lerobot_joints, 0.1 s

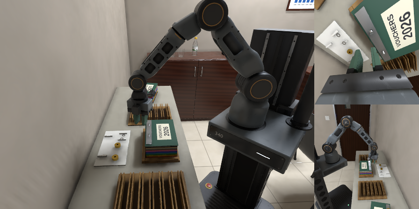R joints 46 33 106 0 41 -72, 370 -325 135, 0 0 -100, -43 90 0, 24. Torso joints 546. Base. Camera 785 213 569, -61 -64 -46, -72 69 -1
{"j1.pos": 46.3, "j2.pos": 33.1, "j3.pos": 105.9, "j4.pos": -0.3, "j5.pos": 41.2, "j6.pos": -71.8, "grip.pos": 26, "t1.pos": 546.4, "forward.pos": 0.0, "left.pos": 0.0, "turn_left.pos": 0.0}

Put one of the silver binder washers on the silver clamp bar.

{"j1.pos": 46.9, "j2.pos": 36.6, "j3.pos": 99.6, "j4.pos": -0.2, "j5.pos": 44.0, "j6.pos": -62.5, "grip.pos": 26, "t1.pos": 546.4, "forward.pos": 0.3, "left.pos": 0.0, "turn_left.pos": 0.0}
